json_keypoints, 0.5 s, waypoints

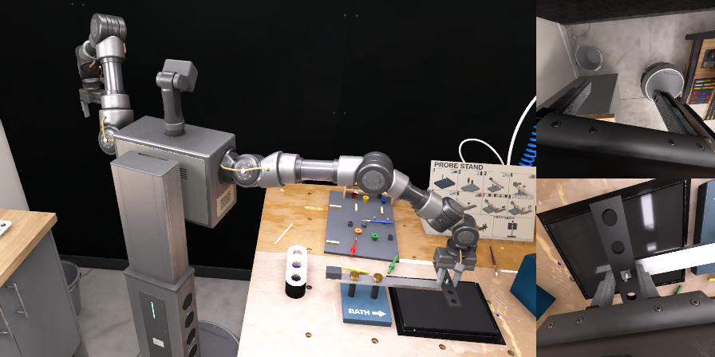R 150 -907 116, 1 1 -100, -30 95 0, 35. L 308 576 344, 0 0 -100, 0 -100 0, 110. Base. Camera -1000 -755 1083, 79 32 -51, 39 -92 2
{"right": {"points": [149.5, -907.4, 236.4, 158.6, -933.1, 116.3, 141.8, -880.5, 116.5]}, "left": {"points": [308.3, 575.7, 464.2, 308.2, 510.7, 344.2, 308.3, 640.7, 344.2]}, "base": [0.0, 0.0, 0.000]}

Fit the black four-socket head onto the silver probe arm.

{"right": {"points": [150.4, -907.8, 236.3, 161.4, -939.3, 116.2, 141.0, -875.2, 116.4]}, "left": {"points": [308.3, 575.8, 464.2, 308.3, 510.8, 344.2, 308.3, 640.8, 344.2]}, "base": [0.1, 0.0, 0.000]}
